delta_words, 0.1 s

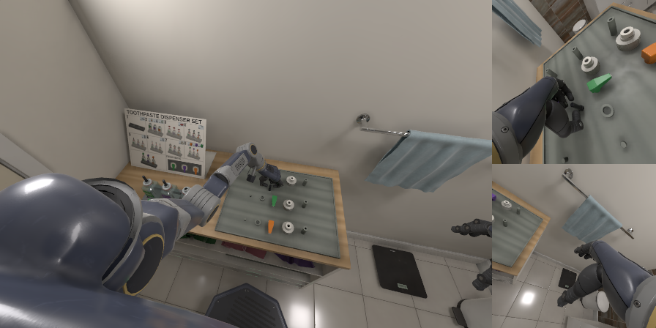R 489 436 104, 0 100 0, 36 0 93, 96, tips 15 -12 123, 21 106 124, 4 106 125, -13 107 122, -28 104 102. L 114 738 474, 0 100 0, -99 0 13, 12, tips 18 -28 106, 18 -66 108, 6 -43 74, -10 -41 66, -21 -40 59. Base. Head 26 50. Camera 771, 0 77 64, 100 0 0

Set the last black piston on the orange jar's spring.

R right 0 tipaway 0 L down 1 tipaway 0 open 1t500500500m500500500l500500499 B500500500
